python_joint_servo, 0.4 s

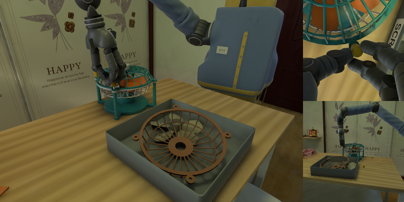R joints 133 26 -137 84 -68 49 46, 845 -249 166, -12 11 -99, -7 99 12, 0, tips 0 -11 176, 15 19 178, -15 1 174. Torso joints 459. Base. Camera 1295 236 384, -75 -51 -43, -56 83 -1
arm.servo_j([2.316, 0.446, -2.399, 1.459, -1.193, 0.858, 0.794])
arm.gripper.move(0.000)
arm.move_thumb(0.000, -0.011, 0.176)
arm.move_index(0.015, 0.019, 0.178)
arm.move_middle(-0.015, 0.001, 0.174)
torso.move(0.459)
base.move(0.000, 0.000, 0.000)

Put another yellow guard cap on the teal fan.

arm.servo_j([2.306, 0.455, -2.392, 1.468, -1.184, 0.841, 0.803])
arm.move_thumb(0.000, 0.003, 0.169)
arm.move_index(0.015, -0.002, 0.170)
arm.move_middle(-0.015, -0.003, 0.171)
